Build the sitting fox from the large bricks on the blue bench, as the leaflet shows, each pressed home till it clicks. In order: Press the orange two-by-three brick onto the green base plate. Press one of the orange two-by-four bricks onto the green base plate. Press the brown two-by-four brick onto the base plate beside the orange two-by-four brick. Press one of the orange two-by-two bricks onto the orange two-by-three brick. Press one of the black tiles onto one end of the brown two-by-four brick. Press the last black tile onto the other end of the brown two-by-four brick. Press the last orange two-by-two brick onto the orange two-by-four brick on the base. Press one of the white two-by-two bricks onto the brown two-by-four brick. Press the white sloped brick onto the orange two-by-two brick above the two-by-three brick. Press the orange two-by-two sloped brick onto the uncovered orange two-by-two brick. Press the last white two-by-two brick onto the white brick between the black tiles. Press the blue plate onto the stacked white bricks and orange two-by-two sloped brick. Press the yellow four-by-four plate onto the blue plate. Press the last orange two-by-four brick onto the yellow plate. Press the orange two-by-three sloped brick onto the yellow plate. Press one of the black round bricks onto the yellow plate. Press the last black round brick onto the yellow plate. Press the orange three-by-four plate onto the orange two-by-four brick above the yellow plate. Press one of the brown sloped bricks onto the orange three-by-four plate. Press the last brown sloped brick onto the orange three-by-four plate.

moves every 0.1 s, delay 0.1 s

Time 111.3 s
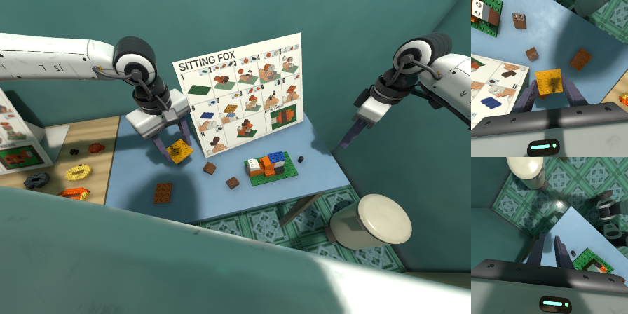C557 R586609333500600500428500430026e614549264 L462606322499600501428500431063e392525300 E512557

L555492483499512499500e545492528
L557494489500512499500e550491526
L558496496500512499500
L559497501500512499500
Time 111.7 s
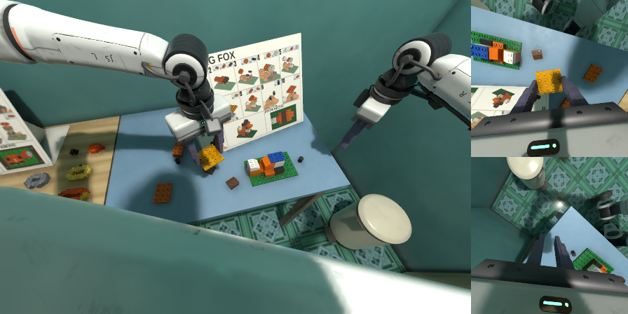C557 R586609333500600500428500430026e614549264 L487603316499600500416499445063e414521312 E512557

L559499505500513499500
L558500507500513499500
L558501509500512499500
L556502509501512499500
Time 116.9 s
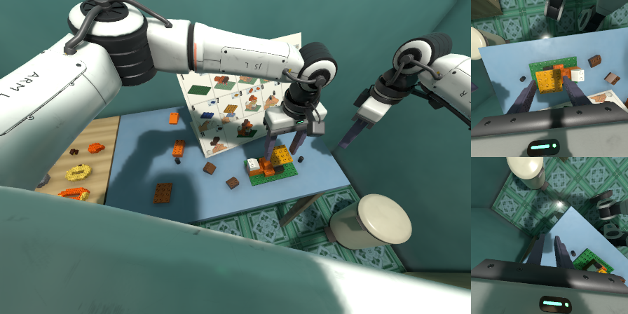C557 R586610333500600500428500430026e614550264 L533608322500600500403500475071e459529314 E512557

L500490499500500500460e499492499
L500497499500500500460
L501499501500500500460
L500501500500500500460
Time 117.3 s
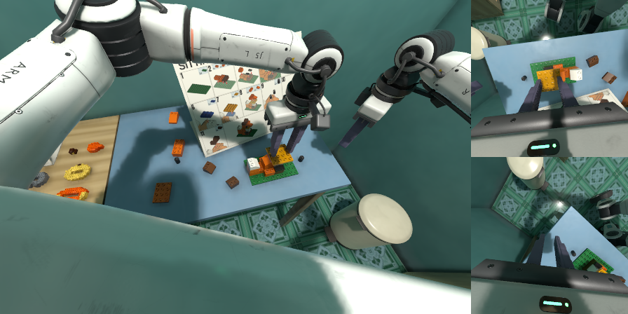C557 R586608333500600500428500430026e614549264 L533605322500600500403500475031e459525314 E512557

L500501500
hold
hold
hold
L500503500
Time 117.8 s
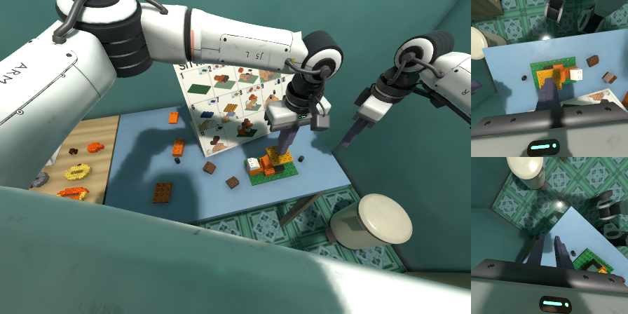C557 R586608333500600500428500430026e614549264 L533605322500600500403500475000e459526314 E512557

L500507500
L500509500
L500509500
L500509500
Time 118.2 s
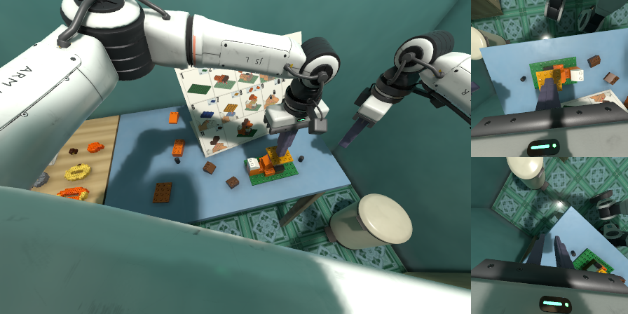C557 R586608333500600500428500430026e614549264 L533607322500600500403500475000e459527315 E512557

L500513500
L500514500
hold
hold
L500504500
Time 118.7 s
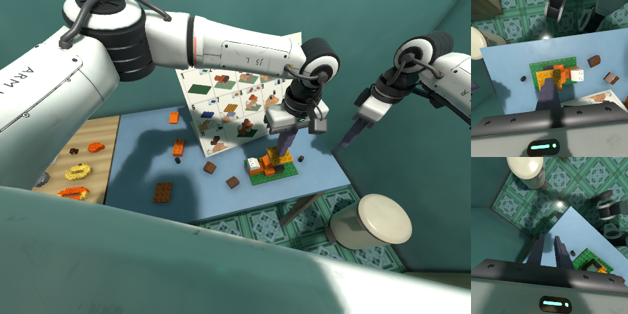C557 R586608333500600500428500430026e615549265 L533607322500600500403500475000e460527315 E512557

L500495500
L500493500
hold
hold
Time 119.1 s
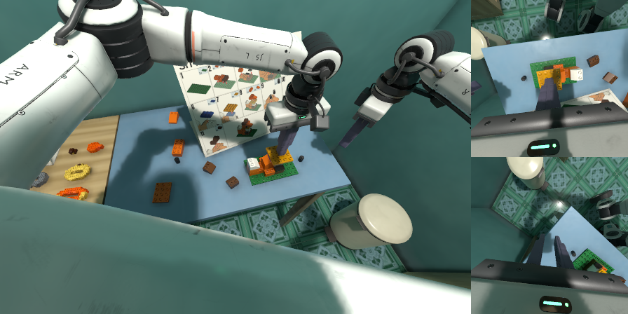C557 R586608333500600500428500430026e614549264 L533605322500600500403500475000e459526314 E512557

hold
L500503500
L500505500
L500507500
L500507500
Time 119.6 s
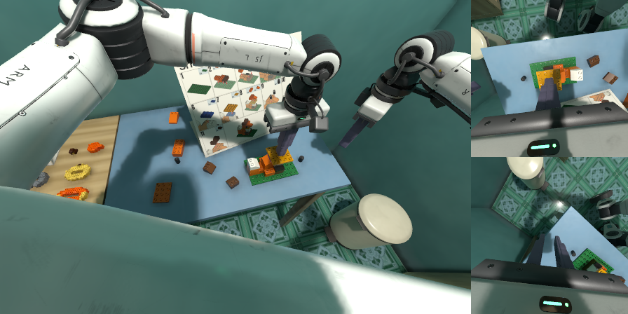C557 R586608333500600500428500430026e614549264 L533607322500600500403500475000e459527314 E512557

L500507499
L500511499
L500514499
L500516499
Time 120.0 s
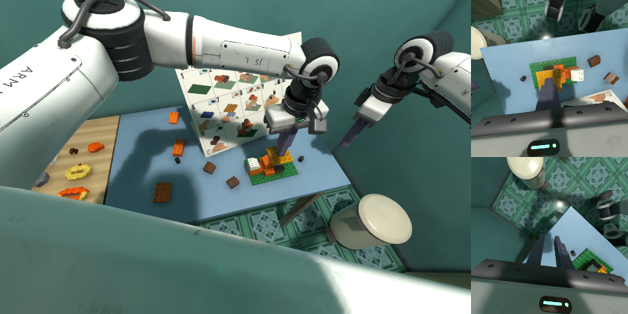C557 R586608333500600500428500430026e615549265 L533607322500600501403500475000e459527315 E512557

L500517499
hold
hold
L500505499
L500496499
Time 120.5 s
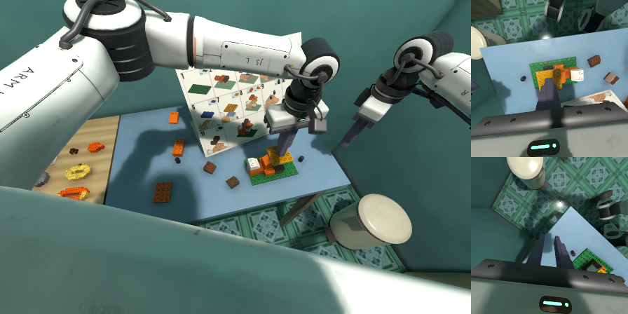C557 R586608333500600500428500430026e614549264 L533607322500600500403500475000e460527315 E512557

L500494499
L500494500
hold
hold
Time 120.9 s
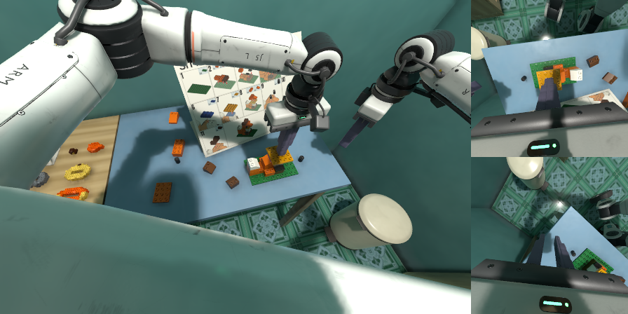C557 R586608333500600500428500430026e614549264 L533605322500600500403500475000e459526314 E512557

hold
hold
L488497499500501500500
L473494498501502500512
L457496497502503500500
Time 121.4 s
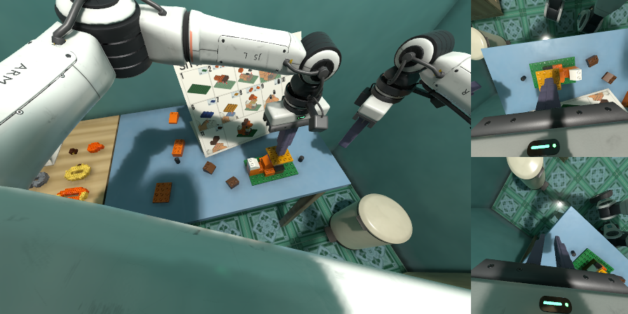C557 R586608333500600500428500430026e614549264 L529604322500600500403500476000e453525316 E512557

L445501496502504501529
L439504496502505501500
L437505496502505501539
L436505496503505502500e441494490
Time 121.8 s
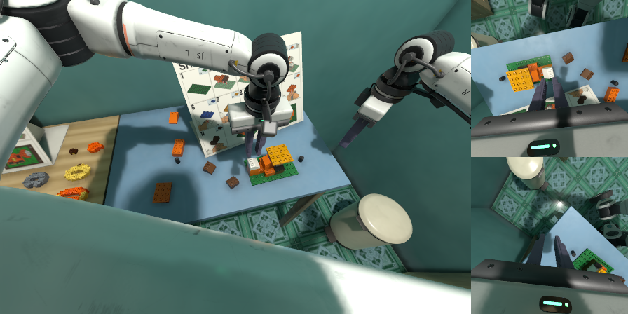C557 R586608333500600500428500430026e614549264 L505605320500600504402501482039e428523316 E512557

L437505496503505502503e442495485
L437506496502505501500e441500479
L436507499502505501500
L437508504503506502500
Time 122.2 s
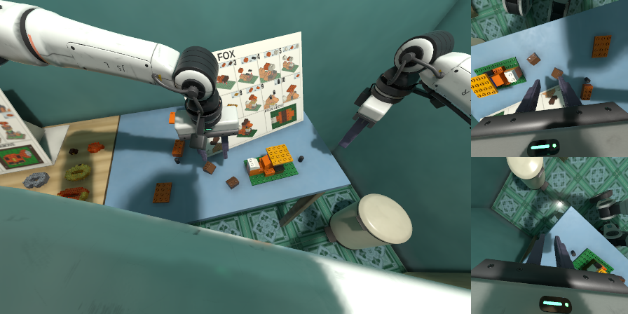C557 R586608333500600500428500430026e614549264 L477607318500600509401501490048e401523306 E512557

L440509510503505502500
L451511520502504501500
L463512529502504501500
L477514537502504501500
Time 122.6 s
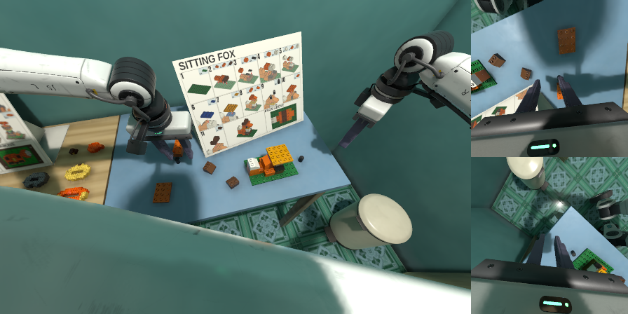C557 R586608333500600500428500430026e614549264 L454611325501599513400501497048e383527293 E512557

L488515538502504501500e505502505
L494514530
L497512519
L499508508501500500500
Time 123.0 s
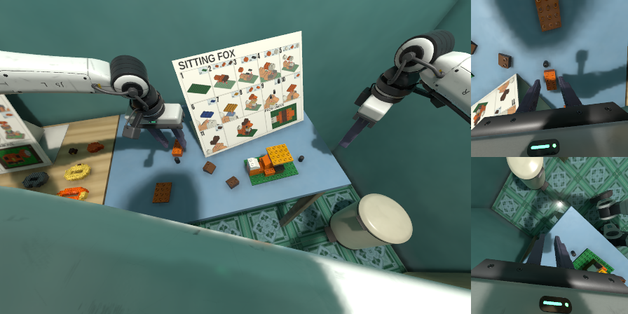C557 R586608333500600500428500430026e614549264 L449617339501599515400500502048e385528295 E512557

L500503502
hold
hold
L500506501
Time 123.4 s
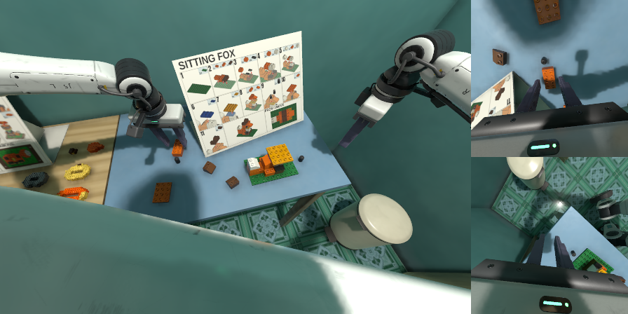C557 R586608333500600500428500430026e614549264 L449619340501599515400500502048e385528296 E512557

L500512501
L500513500
L500510500500500500460
L500506500500500500460
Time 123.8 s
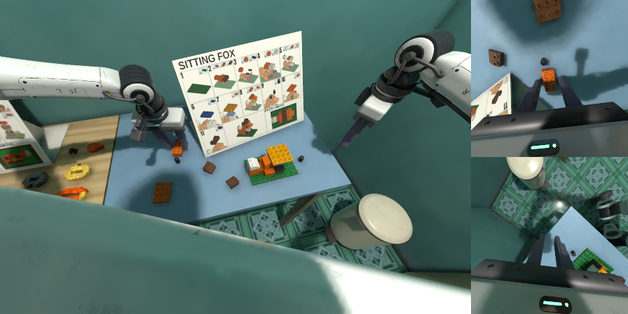C557 R586608333500600500428500430026e614549264 L449623340501599515400500502048e386530296 E512557

L501502500500500500460
L500501500500500500464
L500500500
hold
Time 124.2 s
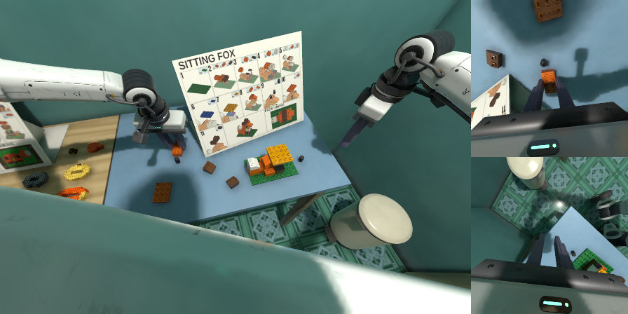C557 R586608333500600500428500430026e614549264 L449624340500599515400500502030e387530297 E512557

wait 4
L501487499500499500500
L504473496500497500500
L512461487500495500500
L520457477500493500500
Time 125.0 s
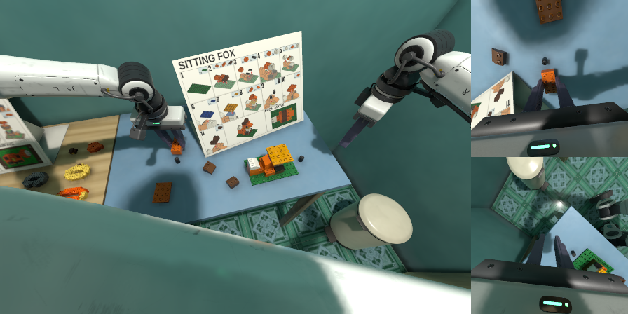C557 R586608333500600500428500430026e614549264 L451614337500599516400501498030e386527296 E512557

L529462469500492501500e512480509
L537471465499491501500e524481518
L546479468499491500500e537483525
L553486475499491500500e548485529
